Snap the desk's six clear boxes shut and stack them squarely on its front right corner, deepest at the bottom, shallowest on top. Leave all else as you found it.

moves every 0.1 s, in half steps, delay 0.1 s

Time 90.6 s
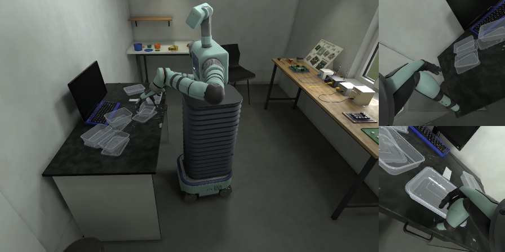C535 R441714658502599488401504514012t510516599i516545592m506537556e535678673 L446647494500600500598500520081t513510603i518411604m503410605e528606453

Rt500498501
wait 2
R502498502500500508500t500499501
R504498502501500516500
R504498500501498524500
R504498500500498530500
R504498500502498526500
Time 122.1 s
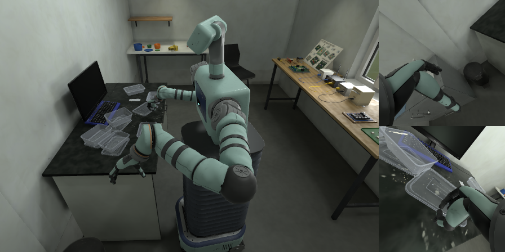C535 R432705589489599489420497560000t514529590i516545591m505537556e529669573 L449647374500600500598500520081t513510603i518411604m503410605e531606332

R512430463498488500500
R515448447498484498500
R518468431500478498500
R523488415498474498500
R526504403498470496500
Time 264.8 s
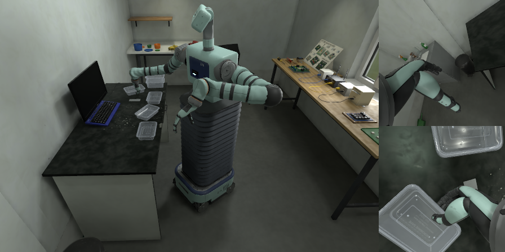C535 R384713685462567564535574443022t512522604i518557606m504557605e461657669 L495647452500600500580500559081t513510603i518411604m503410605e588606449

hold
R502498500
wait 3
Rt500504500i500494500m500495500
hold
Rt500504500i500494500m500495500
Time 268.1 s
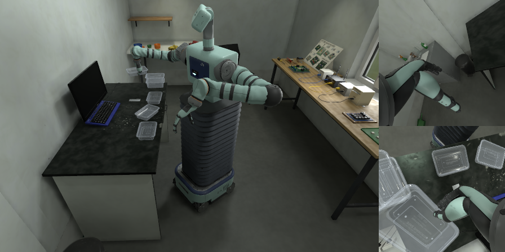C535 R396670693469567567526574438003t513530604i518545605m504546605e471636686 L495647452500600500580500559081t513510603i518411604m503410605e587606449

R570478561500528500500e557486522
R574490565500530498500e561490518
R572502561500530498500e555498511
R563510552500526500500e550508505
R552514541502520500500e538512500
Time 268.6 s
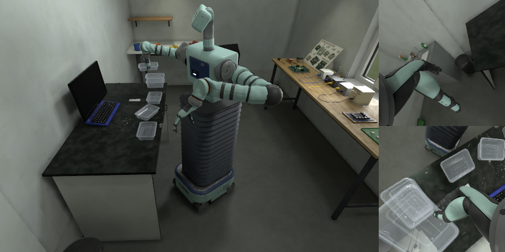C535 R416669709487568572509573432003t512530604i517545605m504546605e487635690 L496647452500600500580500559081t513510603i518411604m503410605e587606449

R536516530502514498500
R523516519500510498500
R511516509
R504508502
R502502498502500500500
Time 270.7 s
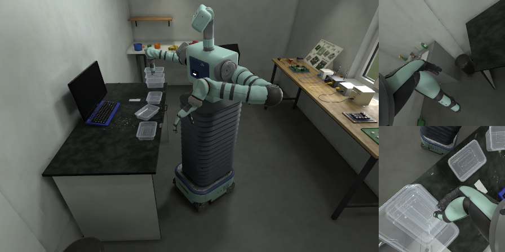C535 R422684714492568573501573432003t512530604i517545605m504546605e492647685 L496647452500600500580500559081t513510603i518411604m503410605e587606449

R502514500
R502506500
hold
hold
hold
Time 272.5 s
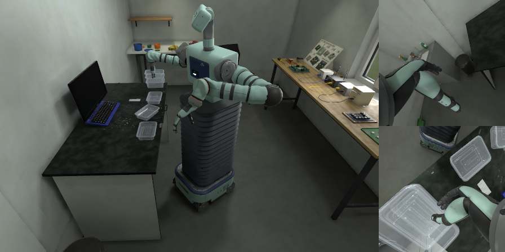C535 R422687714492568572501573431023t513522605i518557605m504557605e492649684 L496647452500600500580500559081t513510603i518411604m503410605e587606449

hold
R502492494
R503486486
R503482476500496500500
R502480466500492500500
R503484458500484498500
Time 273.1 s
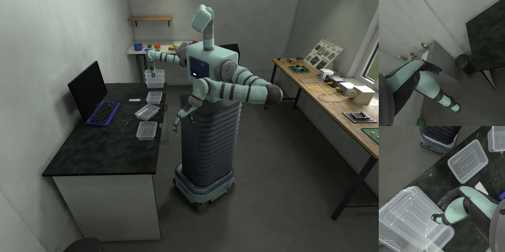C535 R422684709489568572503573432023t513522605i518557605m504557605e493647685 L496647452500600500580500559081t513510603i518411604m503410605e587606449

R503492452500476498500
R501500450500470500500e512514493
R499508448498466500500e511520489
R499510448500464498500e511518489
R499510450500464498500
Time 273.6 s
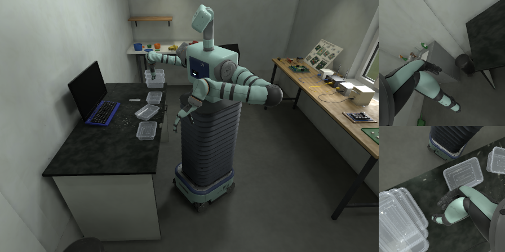C535 R421685695469568567524573436023t513522605i518557605m504557605e497650683 L496647452500600500580500559081t513510603i518411604m503410605e587606449

R499510450500466500500
R499508450500466500500
R499508450500464500500
R499510450500464500500
R499510450500464500500e503518486
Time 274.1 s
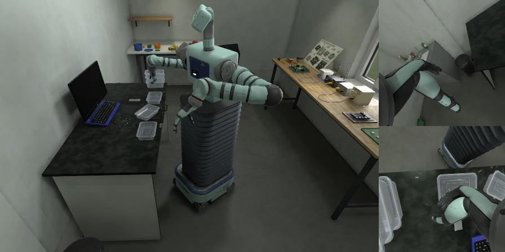C535 R420689680449567553544574449023t513522605i518557605m504557605e499653681 L496647452500600500580500559081t513510603i518411604m503410605e587606449

R499508450500464498500e503520486
R499508450500466498500
R497510452500466500500
R497510452500464500500
R499508450500464500500
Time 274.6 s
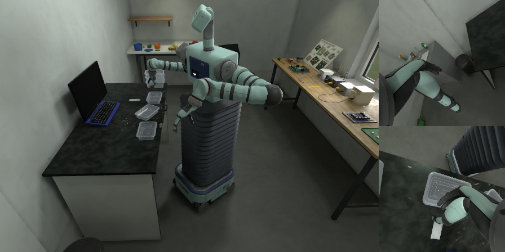C535 R418692665434568533559574468023t513522605i518557605m504557605e499658677 L496647452500600500580500559081t513510603i518411604m503410605e587606449

R499508452500464500500e499516486
R497510452500464500500
R497510452500464500500
R495508452500464500500
R493508451500464500500e489516487
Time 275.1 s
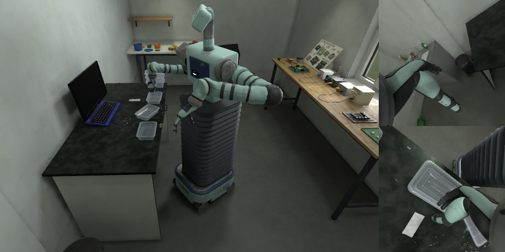C535 R417695650427567509567574491023t513522605i518557605m504557605e497661675 L496647452500600500580500559081t513510603i518411604m503410605e587606449

R493510453500466500500
R495510454500466500500
R495508454500464500500
R495508452500464502500
R497508452498466502500e489514485
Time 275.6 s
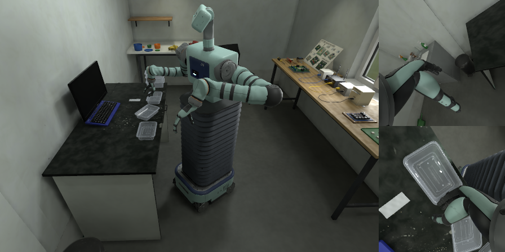C535 R415699636427567485566574514023t513522605i518557605m504557605e493664672 L496647452500600500580500559081t513510603i518411604m503410605e587606449

R501508456500468500500e489512487
R502506464500474500500e489508491
R501504476500482500500
R501500486500488500500
R500498494
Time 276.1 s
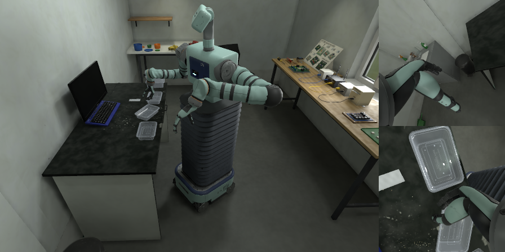C535 R415701627433567469561574528023t513522605i518557605m504557605e490666669 L496647452500600500580500559081t513510603i518411604m503410605e587606449

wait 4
R502498502
hold
hold
B500500499
B501502492
B502505478
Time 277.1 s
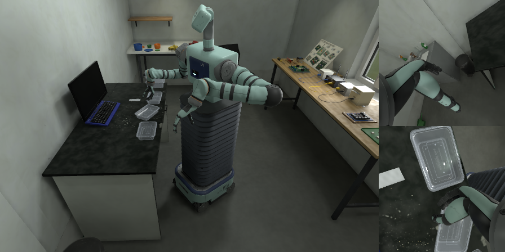C535 R416701628432567470561574528023t513522605i518557605m504557605e491666669 L494647452500600500581500559081t513510603i518411604m503410605e586606448

B504508462
B505511449
B506514440
B507515434
B507515432
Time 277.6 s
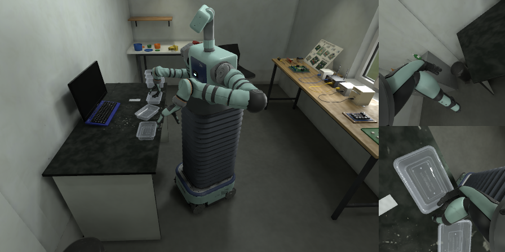C535 R430701643428567484566574515023t513522605i518557605m504557605e512666669 L472647455500600500591500541081t513510603i518411604m503410605e561606433

B507514434
B507513441
B505511451
B504508463
B502505478
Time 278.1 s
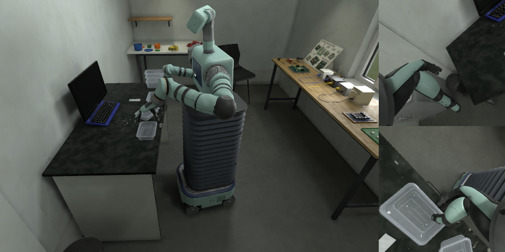C535 R447701656426567499567574501023t513522605i518557605m504557605e533666665 L449647463500600500598500521081t513510603i518411604m503410605e532606424

hold
hold
hold
hold
hold
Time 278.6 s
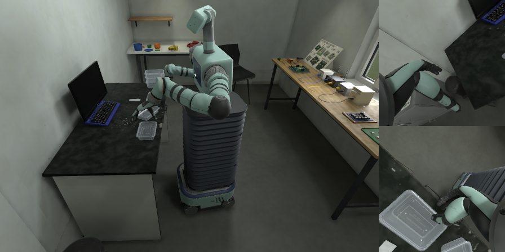C535 R449701657426567500567574500023t513522605i518557605m504557605e535666664 L448647465500600500598500520081t513510603i518411604m503410605e530606423

hold
hold
hold
R498510502
R492524501
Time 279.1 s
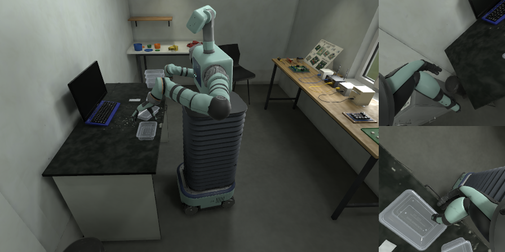C535 R448702657426567500567574500023t513522605i518557605m504557605e534667664 L448647464500600500598500520081t513510603i518411604m503410605e530606423

R484536501
R480544501e485522477
R478538501e483520479
R480526499500500502500e483514487
R486514499e486508493
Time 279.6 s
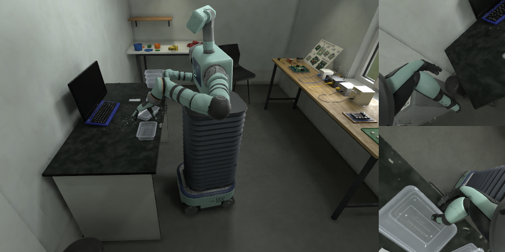C535 R442712657426567500567574500023t513522605i518557605m504557605e530672659 L448647464500600500598500520081t513510603i518411604m503410605e530606423

R492506501e492504496
hold
hold
hold
Rt500506500i500494500m500495500
hold
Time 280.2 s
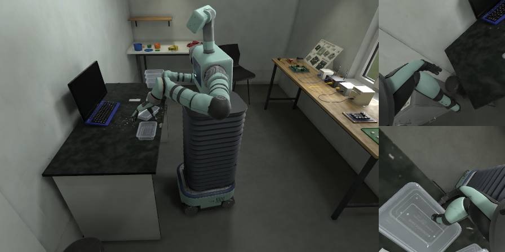C535 R441714657426567500567574500021t513522605i518556606m504556605e529672659 L448647464500600500598500520081t513510603i518411604m503410605e530606423

Ri500494500m500495500
Rt500505500i500494500m500495500
Rt500505500i500494500m500495500
Rt500505500i500494500m500495500
Rt500500499i500496500m500494500
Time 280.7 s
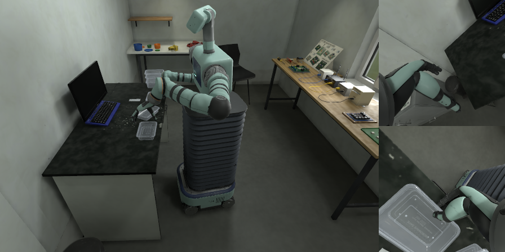C535 R441714657425567500567575500007t513529605i518548606m504548606e529672659 L448647464500600500598500520081t513510603i518411604m503410605e530606423

Rt500500499i500499499m500494499
Rt500506498i500495498m500499499
Rt501513496i500493497m500499498
Rt501514497
Rt501513496i499492497m500498498
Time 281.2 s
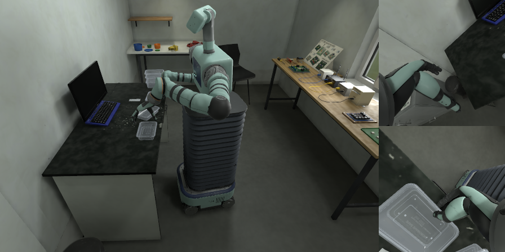C535 R441714657426567500567574500004t513530604i518546606m503547605e529672659 L448647464500600500598500520081t513510603i518411604m503410605e530606423

Rt501513496i499491497m500496498
Rt501514495
R502494500t501515495i499490496
R504488500498498500500
R504476504498500500500
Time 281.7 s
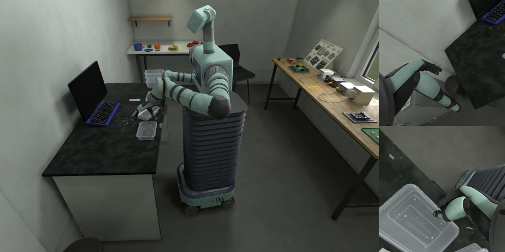C535 R441713657426567499567574500003t513531605i518546606m503547605e529672659 L448647464500600500598500520081t513510603i518411604m503410605e530606423

R503464510498504500500
R503450516498510498500e491486521
R499434522498516498500e484480529
R492426530498524500500e477470541
R488420537500530500500e469460550
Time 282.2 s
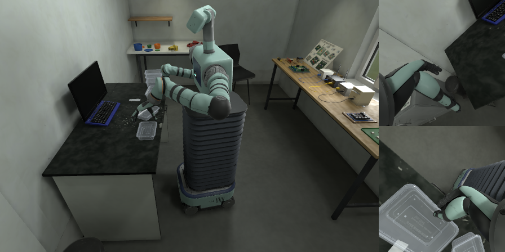C535 R441698663427568508567574490003t512531605i518546606m503547605e526666667 L448647464500600500598500520081t513510603i518411604m503410605e530606423

R485416541500532500500
R483416543500534500500
R483416543500534500500
R483418543500534500500e465430548
R483424543500534500500e468434538
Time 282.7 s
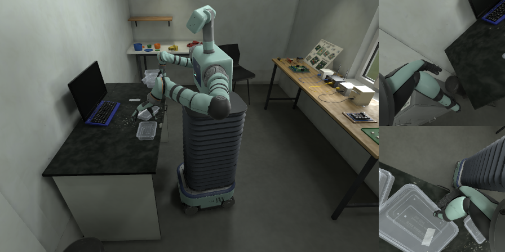C535 R436675675433568531560574469003t512531605i518545606m503547605e517648683 L448647465500600500598500520081t513510603i518411604m503410605e530606423

R483432541500534502500
R483444541500534502500
R483458543500534500500
R483470543502534500500
R483482543502534500500
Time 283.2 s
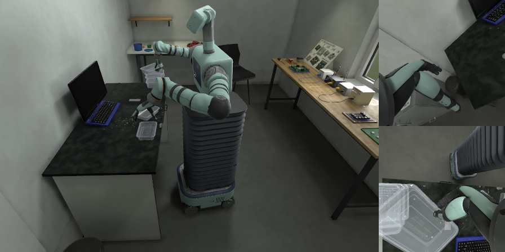C535 R431662688447568551547574451003t512531605i518545606m503547605e509633689 L448647465500600500598500520081t513510603i518411604m503410605e530606423

R483490543500534500500e474488500
R483496541500534502500t503515494m501495498e474492498
R483496541502534502500e474486500
R483496543502534500500e474484500
R481496543502534500500e468486498
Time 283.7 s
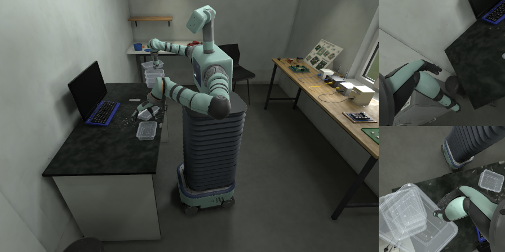C535 R427661701467568566528574438003t513531605i518546606m504547605e502629689 L448647465500600500598500520081t513510603i518411604m503410605e530606423

R481496541502534500500e468492494
R484500539500532502500e468494494
R486504537500530502500
R490506529502524500500
R493506522502518500500
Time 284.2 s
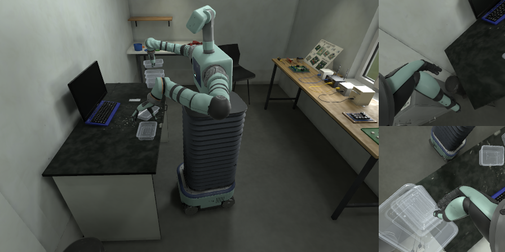C535 R422662712488568573509574433003t513531604i518546606m504547605e493626688 L448647465500600500598500520081t513510603i518411604m503410605e530606423

R495508514502512502500
R498508506
R500504502500502500500
hold
hold
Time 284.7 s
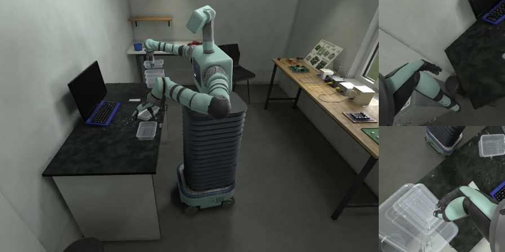C535 R421665714493568573505574433003t513531604i518546606m504547605e491627687 L448647465500600500598500520081t513510603i518411604m503410605e530606423

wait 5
R504496498
hold
R502496498
hold
hold
R502510500500500504500
R502526500500502506500
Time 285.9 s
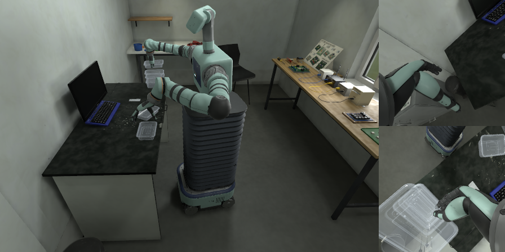C535 R421665714492568573504574433003t513531604i518546606m504547605e492628687 L448647465500600500598500520081t513510603i518411604m503410605e530606423

R502540500500502506500
R500546502500500506500
R502540500
R502526498
R502514498
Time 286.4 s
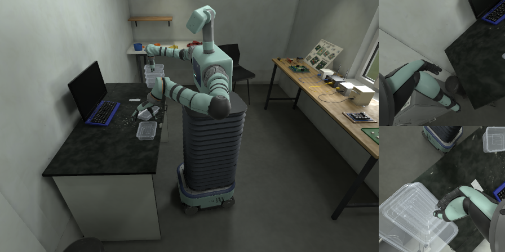C535 R421677715490568573501573432003t513531604i518546606m504547605e493635685 L448647465500600500598500520081t513510603i518411604m503410605e530606423

R502506498
hold
hold
Rt502511496i499492497m500496498
Rt501504499i500497499m500499499
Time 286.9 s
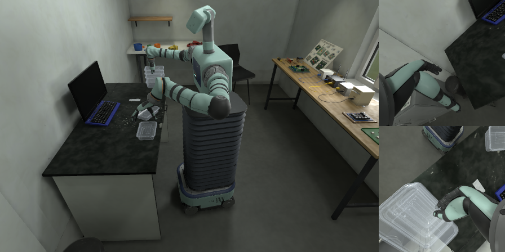C535 R421678715490568573501573432003t513531604i518546606m504547605e493636685 L448647465500600500598500520081t513510603i518411604m503410605e530606423

Rt500499500i500501500m500501500
Rt500499500i500502500m500502500
Rt500498500i500502500m500502500
Rt500498500i500502500m500503500
Rt500495500i500507500m500505500
Rt500493500i500509500m500507500
Rt500495500
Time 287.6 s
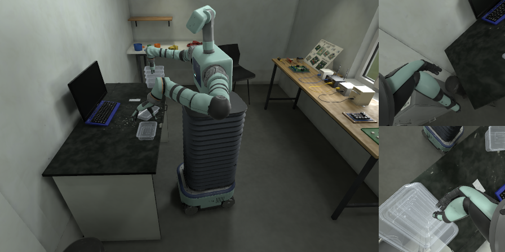C535 R421678715490568573501574432013t513526605i518551606m504552605e493636685 L448647465500600500598500520081t513510603i518411604m503410605e530606423

Ri499504500
hold
hold
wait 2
R504492494
R505486486
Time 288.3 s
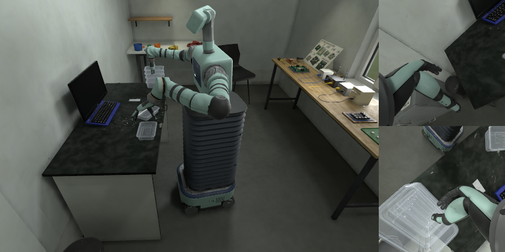C535 R421678714490568573501573432022t513522605i517557606m504556605e493636685 L448647465500600500598500520081t513510603i518411604m503410605e530606423

R508484472498498500500
R509484456498496500500e512500503
R512490439500490500500e516504503
R515502423500484498500e520506503
R518512411500480498500e518510501
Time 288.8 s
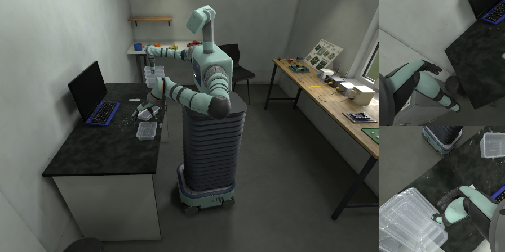C535 R423676702486567572505574432022t513522605i517557606m504556605e497636686 L448647465500600500598500520081t513510603i518411604m503410605e530606423

R520520403500478498500e514516497
R520524401498478498500
R518526401498476498500
R520526401500476498500e497522490
R520526401500476500500e491526485
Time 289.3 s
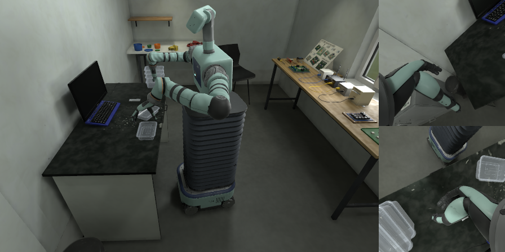C535 R427682675472567568520574436022t513522605i517557606m504556605e499640685 L448647465500600500598500520081t513510603i518411604m503410605e530606423

R518526401498476500500e485526485
R518524401498476498500e477530481
R518524401500476498500e473532476
R518524401500476498500e472534472
R520526401498476498500e468540464
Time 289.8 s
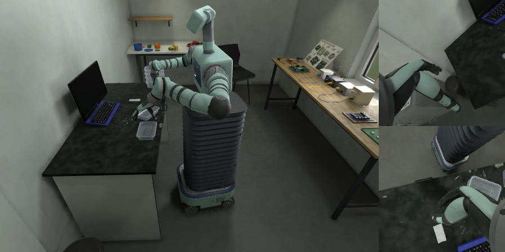C535 R431690648457567561535574443022t513522605i517557606m504556605e493648679 L448647464500600500598500520081t513510603i518411604m503410605e530606423

R518526403500476498500e468542460
R518524403500476500500e467542454
R518522403498476500500e469544450
R518524403500476498500e469544444
R518524405500476498500e470542438
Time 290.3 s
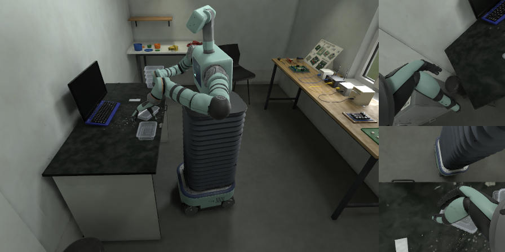C535 R436698620445567550548574453022t513522605i517557606m504556605e483660665 L448647464500600500598500520081t513510603i518411604m503410605e530606423

R520524403500476500500e474542434
R520524405500476500500e478540433
R517520415500478500500e484532437
R514518431500482500500e487524445
R511512453498488498500e492516461
